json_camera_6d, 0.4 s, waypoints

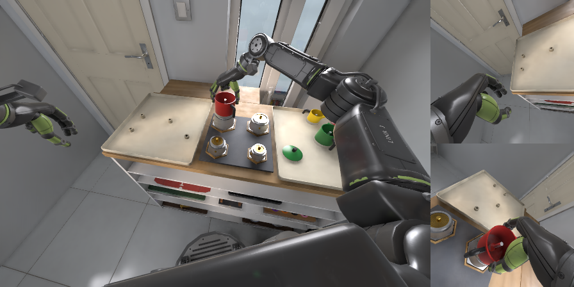R 43 -185 611, 1 64 77, -98 -16 14, 84, tips 15 -3 124, 23 96 125, 7 96 125, -10 43 56, -22 42 51. L -413 -19 401, 1 63 78, 36 72 -59, 31, tips 16 -24 124, 23 -69 125, 6 -70 125, -10 -40 66, -21 -39 59. Base. Camera 502, 0 -64 -77
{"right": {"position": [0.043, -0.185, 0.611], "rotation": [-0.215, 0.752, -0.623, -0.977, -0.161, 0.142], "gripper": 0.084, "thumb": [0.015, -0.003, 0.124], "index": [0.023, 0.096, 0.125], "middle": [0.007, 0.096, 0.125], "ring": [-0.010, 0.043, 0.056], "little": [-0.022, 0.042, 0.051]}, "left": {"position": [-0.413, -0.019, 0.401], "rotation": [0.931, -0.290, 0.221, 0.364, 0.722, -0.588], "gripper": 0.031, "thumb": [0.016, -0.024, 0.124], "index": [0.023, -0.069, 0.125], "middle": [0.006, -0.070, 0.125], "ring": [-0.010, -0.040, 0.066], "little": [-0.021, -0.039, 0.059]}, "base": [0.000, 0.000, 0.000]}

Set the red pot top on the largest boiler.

{"right": {"position": [0.044, -0.183, 0.613], "rotation": [-0.794, 0.473, -0.381, -0.608, -0.603, 0.517], "gripper": 0.069, "thumb": [0.016, 0.013, 0.125], "index": [0.022, 0.086, 0.127], "middle": [0.007, 0.091, 0.126], "ring": [-0.011, 0.042, 0.056], "little": [-0.022, 0.042, 0.051]}, "left": {"position": [-0.413, -0.018, 0.401], "rotation": [0.931, -0.289, 0.222, 0.365, 0.723, -0.587], "gripper": 0.030, "thumb": [0.015, -0.024, 0.124], "index": [0.023, -0.069, 0.125], "middle": [0.006, -0.070, 0.125], "ring": [-0.010, -0.040, 0.065], "little": [-0.021, -0.039, 0.059]}, "base": [0.000, 0.000, 0.000]}
